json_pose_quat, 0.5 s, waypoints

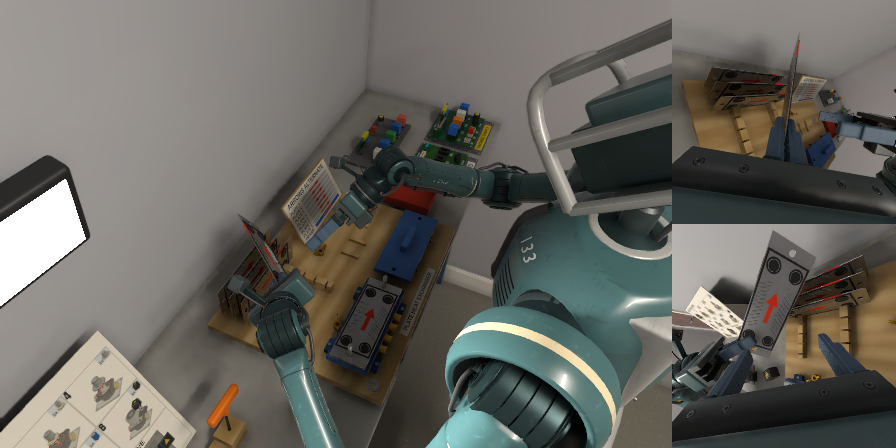R 497 28 213, 35 69 -63, 37 -72 -58, 91. L 494 142 197, 60 -63 -49, -37 -76 54, 3. Base. Camera 69 565 946, 41 -57 -71, -80 -60 2
{"right": {"position": [0.497, 0.028, 0.213], "rotation": [0.354, -0.897, -0.113, -0.240], "gripper": 0.091}, "left": {"position": [0.494, 0.142, 0.197], "rotation": [0.340, 0.861, -0.065, 0.373], "gripper": 0.003}, "base": [0.000, 0.000, 0.000]}

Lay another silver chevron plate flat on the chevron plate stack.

{"right": {"position": [0.515, 0.067, 0.222], "rotation": [0.364, -0.897, 0.084, -0.238]}, "left": {"position": [0.476, 0.140, 0.203], "rotation": [0.348, 0.859, 0.102, 0.361], "gripper": 0.000}}
